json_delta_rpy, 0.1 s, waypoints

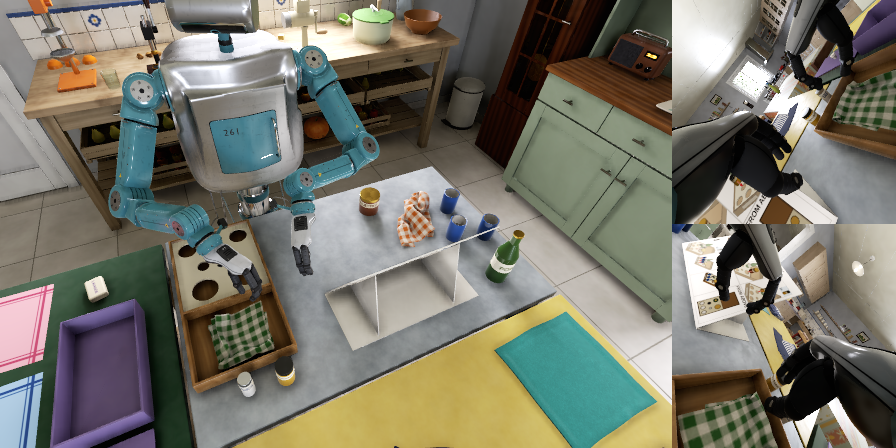R 579 -125 150, 37 5 -93, 74 59 33, 32, tips 15 23 125, 21 70 125, 4 70 125. L 558 38 150, 37 5 -93, -87 36 -33, 32, tips 15 -23 124, 21 -70 125, 4 -71 125. Base. Camera 1119 -125 928, -63 27 -73, 39 92 2

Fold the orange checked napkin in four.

{"right": {"position": {"x": -0.5, "y": -1.0, "z": 0.1}, "rotation": {"roll": 0.0, "pitch": 0.2, "yaw": -0.1}, "thumb": {"thumb_x": 0.1, "thumb_y": -0.5, "thumb_z": 0.0}, "index": {"index_x": 0.0, "index_y": 0.1, "index_z": 0.0}, "middle": {"middle_x": 0.0, "middle_y": 0.1, "middle_z": 0.0}}, "left": {"position": {"x": -0.7, "y": -0.9, "z": 0.4}, "rotation": {"roll": -0.2, "pitch": 0.3, "yaw": -0.1}, "grip": 0.33, "thumb": {"thumb_x": 0.4, "thumb_y": 0.3, "thumb_z": -0.1}, "middle": {"middle_x": 0.0, "middle_y": -0.1, "middle_z": 0.0}}, "base": {"forward": -0.8, "left": 42.7, "turn_left": 3.6}}
